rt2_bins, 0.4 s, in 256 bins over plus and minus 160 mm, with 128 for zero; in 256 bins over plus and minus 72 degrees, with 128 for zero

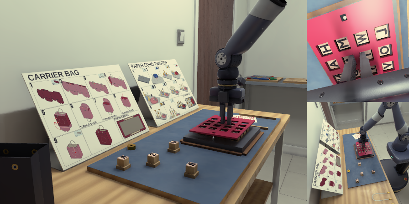R 447 -128 71, -1 -1 -100, -100 0 1, 12. Base. Camera 154 784 337, 54 -82 -20, -84 -55 -1

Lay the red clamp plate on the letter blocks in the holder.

0 128 128 127 128 128 128 202 128 128 128
